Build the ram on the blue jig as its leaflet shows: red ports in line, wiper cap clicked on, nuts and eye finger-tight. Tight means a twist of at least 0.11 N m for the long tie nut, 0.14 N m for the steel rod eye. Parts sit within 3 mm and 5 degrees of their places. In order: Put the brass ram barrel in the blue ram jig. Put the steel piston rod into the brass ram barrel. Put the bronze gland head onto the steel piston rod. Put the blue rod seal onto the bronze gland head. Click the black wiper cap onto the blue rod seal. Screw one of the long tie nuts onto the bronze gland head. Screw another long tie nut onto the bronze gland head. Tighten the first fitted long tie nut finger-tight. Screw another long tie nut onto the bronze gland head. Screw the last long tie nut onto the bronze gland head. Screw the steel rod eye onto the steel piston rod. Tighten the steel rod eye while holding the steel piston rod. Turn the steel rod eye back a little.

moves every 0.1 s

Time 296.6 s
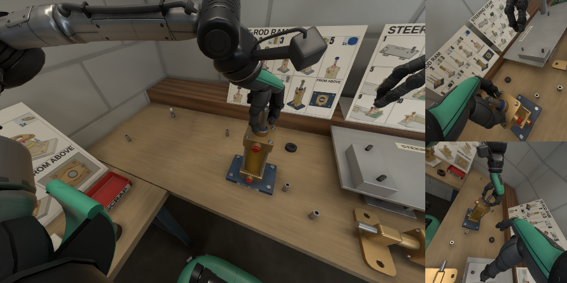C544 R580532292500600500428500569096t515488623i524605624m506606625r490540566l478539560e623528210 L527552316503600495423499436036t515479625i523428625m506427626r490459566l478461559e421503307 E524536

hold
hold
R499505505t500505501i500491501m500494500 L500489500
R497513512500499500500t500511501i500486501m500489500 L500477500
R495525522t500511501i500487500m500488500 L500467500
R494535531500499500500t500512500i500489500m500488500 L499465500500501500500t500502500i500498501m500498500
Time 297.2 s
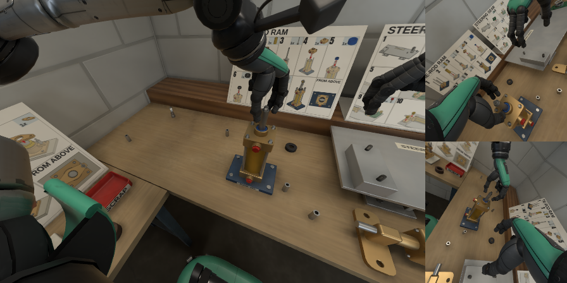C544 R579539298500600500427500569078t515499624i524590625m506594625r490540566l478539560e623529213 L527543316503600495423499436036t515479625i523428625m506427626r490459566l478461560e421501306 E524536

R493543538500499500500t500512500i500495500m500488500 L494466502500504500500e496493494
R492546541500498500500t500506500i500495500m500494500 L487469506500508500500i500499500e489498493
R491546541t500505500i500496500m500495500 L470476513501515500500
R491546541501499499500t500505500i500498500m500498500 L454484519502520500500
R491546541501499499500t501519499i499492500m500491499r500500498l501500498 L442492524502524500500
